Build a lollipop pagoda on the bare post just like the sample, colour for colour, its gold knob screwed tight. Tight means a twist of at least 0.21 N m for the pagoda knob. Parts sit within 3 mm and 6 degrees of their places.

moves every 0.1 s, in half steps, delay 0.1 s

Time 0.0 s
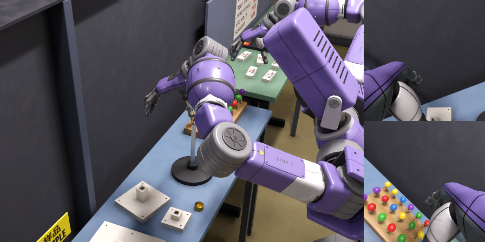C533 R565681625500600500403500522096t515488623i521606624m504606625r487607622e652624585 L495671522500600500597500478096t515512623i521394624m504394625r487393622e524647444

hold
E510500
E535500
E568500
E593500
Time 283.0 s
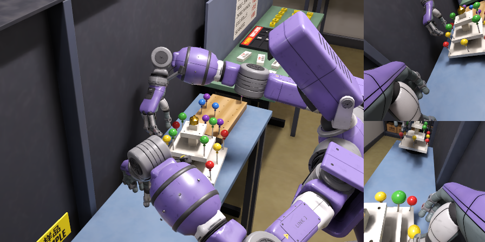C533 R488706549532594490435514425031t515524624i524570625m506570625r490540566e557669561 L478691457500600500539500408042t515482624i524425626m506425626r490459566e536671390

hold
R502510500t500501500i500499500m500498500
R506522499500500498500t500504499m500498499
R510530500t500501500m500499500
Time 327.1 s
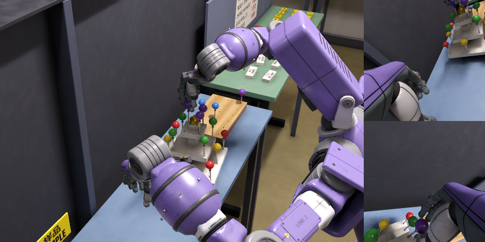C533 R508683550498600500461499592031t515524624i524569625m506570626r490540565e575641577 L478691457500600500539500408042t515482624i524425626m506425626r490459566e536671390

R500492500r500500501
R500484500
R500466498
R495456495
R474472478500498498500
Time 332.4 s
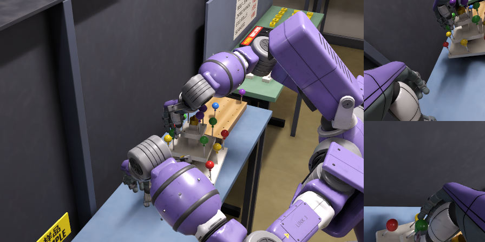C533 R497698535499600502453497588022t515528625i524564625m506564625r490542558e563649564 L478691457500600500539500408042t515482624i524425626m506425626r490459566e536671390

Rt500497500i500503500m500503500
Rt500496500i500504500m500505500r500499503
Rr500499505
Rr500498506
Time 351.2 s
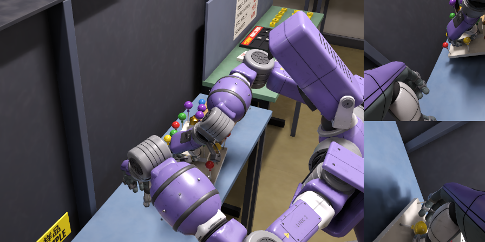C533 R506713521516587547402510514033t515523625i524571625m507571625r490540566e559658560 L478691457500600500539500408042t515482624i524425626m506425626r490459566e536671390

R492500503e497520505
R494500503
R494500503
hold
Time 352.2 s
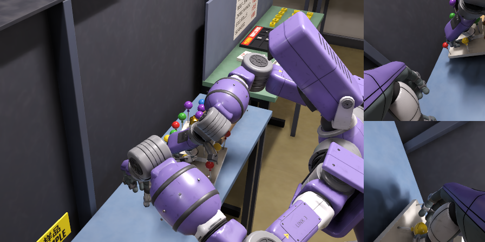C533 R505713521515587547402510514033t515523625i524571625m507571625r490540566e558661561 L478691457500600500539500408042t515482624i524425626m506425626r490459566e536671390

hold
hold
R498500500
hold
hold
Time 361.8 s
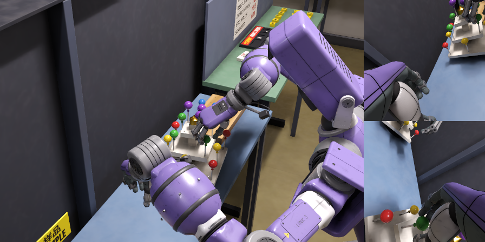C533 R523698527484594531408498460033t515523625i524571625m507571625r490540566e580660592 L478691457500600500539500408042t515482624i524425626m506425626r490459566e536671390

hold
R498500498
R495498497
R497494494
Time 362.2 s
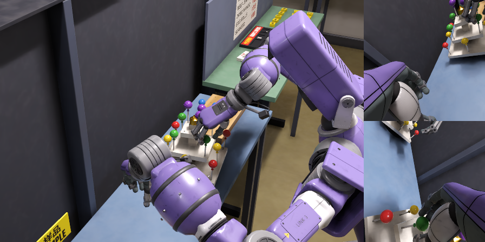C533 R522698527484594531408498460033t515523625i524571625m507571625r490540566e579660592 L478691457500600500539500408042t515482624i524425626m506425626r490459566e536671390

R501486494
R503482493
R503476495498500500500
R502458500490502504500
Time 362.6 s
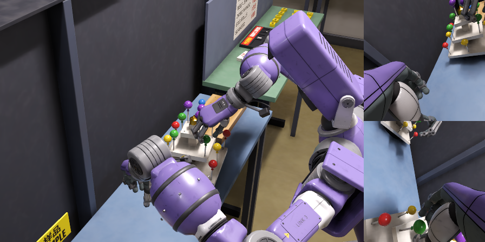C533 R523694525484594530408497460033t515523625i524571625m507571625r490540566e579658591 L478691457500600500539500408042t515482624i524425626m506425626r490459566e536671390

R499438508483504505500
R499426520473506507500e540490530
R498428535467506510500
R495444554464508512500
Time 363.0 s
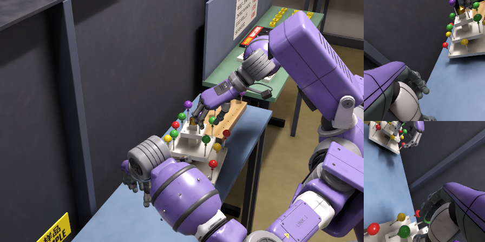C533 R522681528480597514407486465033t515523625i524571625m507571625r490540566e586657596 L478691457500600500539500408042t515482624i524425626m506425626r490459566e536671390

R493460568463508510500
R492472572467506510500
R491476568469506509500
R492484562473506509500
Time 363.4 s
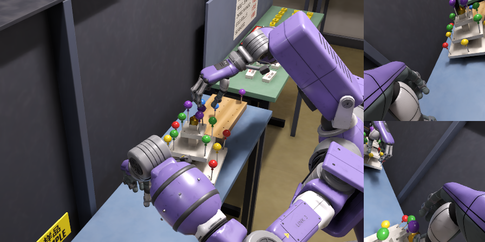C533 R521673542473596491407472475033t515523625i524571625m507571625r490540566e599665606 L478691458500600500539500408042t515482624i524425626m506425626r490459566e536671390

R495492554481504505500
R497498533488502502500
R498500513
hold
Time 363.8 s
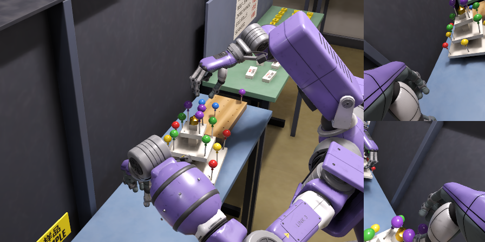C533 R520672549470594482408467480033t515523625i524571625m507571625r490540566e605669609 L478691458500600500539500408042t515482624i524425626m506425626r490459566e536671390

hold
R495514497
R489526494
R488528492
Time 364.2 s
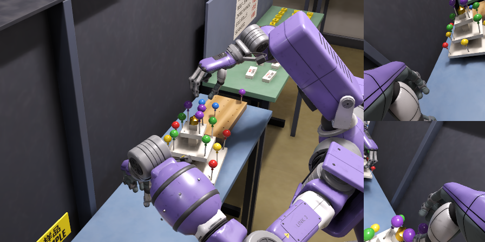C533 R519675548471594483408467480033t515523625i524571625m507571625r490540566e604670609 L478691457500600500539500408042t515482624i524425626m506425626r490459566e536671390

R491522493e498506500
R493516497e500502500
R495510497
R495504495
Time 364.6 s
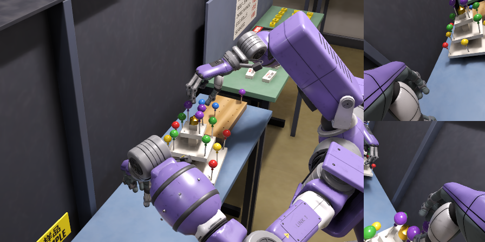C533 R517678547470594483408467480033t515523625i524571625m507571625r490540566e604671609 L478690458500600500539500408042t515482624i524425626m506425626r490459566e536671390

R495504495
hold
R498500498
hold
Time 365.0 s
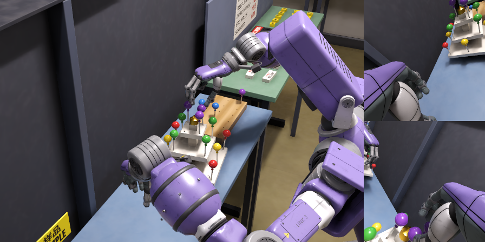C533 R517679547471594483408467480033t515523625i524571625m507571625r490540566e603671608 L478691457500600500539500408042t515482624i524425626m506425626r490459566e536671390

R502500500
R510508500
R518516501
R521516503
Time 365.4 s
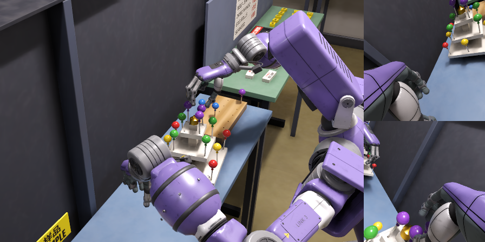C533 R518680547470594483408467480033t515523625i524571625m507571625r490540566e605672609 L478691457500600500539500408042t515482624i524425626m506425626r490459566e536671390

R519514503
R514510502
R510508500500500500500
hold
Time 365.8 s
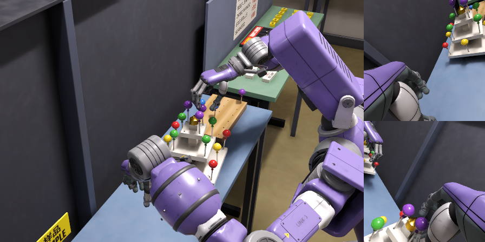C533 R521682547470594483408467480033t515523625i524571625m507571625r490540566e608673610 L478691457500600500539500408042t515482624i524425626m506425626r490459566e536671390

hold
hold
R502498502
R505498503
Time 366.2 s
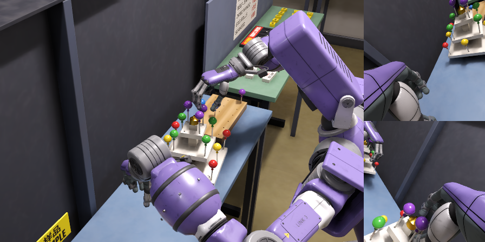C533 R522683547470594483408467480033t515523625i524571625m507571625r490540566e608674610 L478691457500600500539500408042t515482624i524425626m506425626r490459566e536671390

R507500503
R504500501
hold
hold
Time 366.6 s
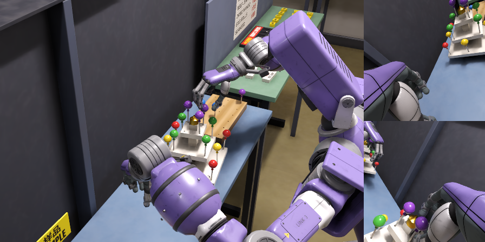C533 R523682548470594483408467480033t515523625i524571625m507571625r490540566e609674611 L478691457500600500539500408042t515482624i524425626m506425626r490459566e536671390

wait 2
R502500502
hold
R500500500
R496500499
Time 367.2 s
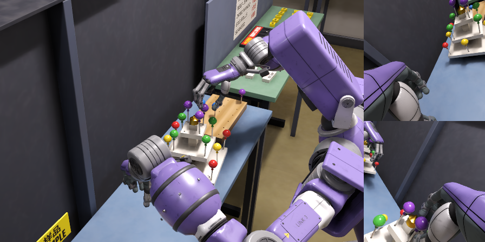C533 R523682548470594483408467480033t515523625i524571625m507571625r490540566e609674611 L478691457500600500539500408042t515482624i524425626m506425626r490459566e536671390

R493500497
R498494498
R502486500
R507480503
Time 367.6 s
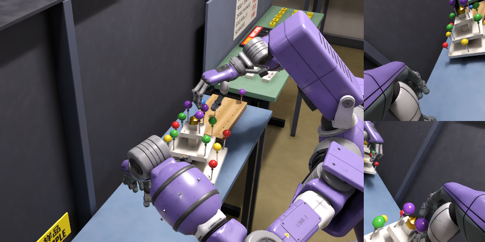C533 R522682547470594483408467480033t515523625i524571625m507571625r490540566e608673610 L478691457500600500539500408042t515482624i524425626m506425626r490459566e536671390

R507478505t500502500
R505466507t500501500i500499500m500499500
R506460513
R517480538502500498500e530490507
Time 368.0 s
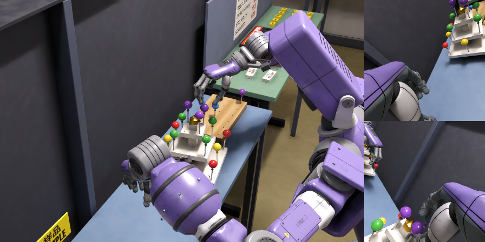C533 R523676548470594483408467480032t515524625i524571625m507570625r490540566e609670610 L478691457500600500539500408042t515482624i524425626m506425626r490459566e536671390

R530508568503500495500e559506514
R537528589503500493500e576518516
R541536597503500493500t500501500i500498500m500499500e583520512
R543538596505500491500t500505499i499498500m500498500r500500499
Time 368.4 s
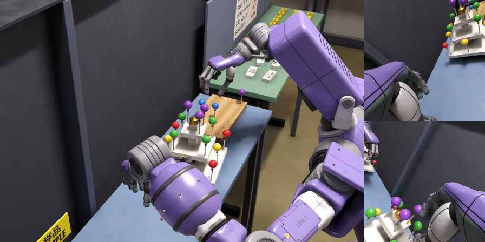C533 R530678563473595484407470479031t515524625i524570625m507570625r490540566e623673613 L478690458500600500539500408042t515482624i524425626m506425626r490459566e536671390

R543538598507500491500t500501500m500499500r500499500
R543534600506500489500r500499500
R544528602506500489500r500500501
R544522602506500489500
